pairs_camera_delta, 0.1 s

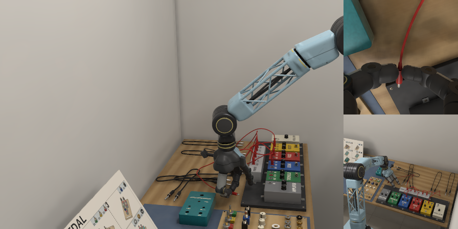R 208 273 1537, 13 92 38, 57 -38 72, 3, tips 0 -15 158, 30 95 177, 0 11 160, -30 94 176. Base. Camera 722, -5 -96 -27

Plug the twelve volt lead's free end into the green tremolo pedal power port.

position x=+10 y=-24 z=-6 rotation rx=+1.3 ry=-2.7 rz=+0.9 grip=-3 thumb thumb_x=+0 thumb_y=+4 thumb_z=-2 index index_x=+0 index_y=+0 index_z=+0 middle middle_x=+0 middle_y=-6 middle_z=-3 ring ring_x=+0 ring_y=+0 ring_z=+0 | base forward=+0 left=+0 turn_left=+0.0
